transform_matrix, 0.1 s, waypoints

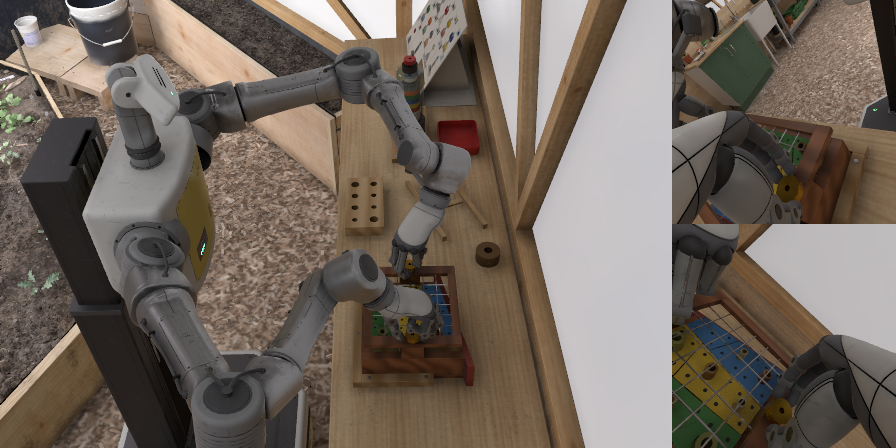R 560 -236 138, -1 -2 -100, 98 18 -1, 27, tips 15 30 134, 26 74 135, 7 73 135, -11 47 60. L 566 -50 138, 1 2 -100, 61 79 2, 27, tips 15 -29 133, 26 -73 135, 7 -73 135, -11 -46 60. Base. Camera 517 -1117 1268, -7 73 -69, 100 3 -7
right matrix: -0.177 0.984 -0.010 0.560 0.984 0.177 -0.015 -0.236 -0.013 -0.013 -1.000 0.138; gripper: 0.027; thumb: 0.015 0.030 0.134; index: 0.026 0.074 0.135; middle: 0.007 0.073 0.135; ring: -0.011 0.047 0.060
left matrix: -0.793 0.609 0.007 0.566 0.609 0.793 0.022 -0.050 0.008 0.022 -1.000 0.138; gripper: 0.027; thumb: 0.015 -0.029 0.133; index: 0.026 -0.073 0.135; middle: 0.007 -0.073 0.135; ring: -0.011 -0.046 0.060
base: 0.000 0.000 0.000

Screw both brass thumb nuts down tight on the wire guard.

right matrix: -0.699 0.715 -0.003 0.561 0.715 0.699 -0.001 -0.237 0.002 -0.003 -1.000 0.139; gripper: 0.029; thumb: 0.015 0.028 0.134; index: 0.026 0.073 0.135; middle: 0.007 0.074 0.135; ring: -0.011 0.045 0.066
left matrix: -0.999 0.034 0.002 0.566 0.034 0.999 0.011 -0.049 -0.001 0.011 -1.000 0.139; gripper: 0.029; thumb: 0.015 -0.028 0.134; middle: 0.007 -0.074 0.135; ring: -0.011 -0.045 0.066
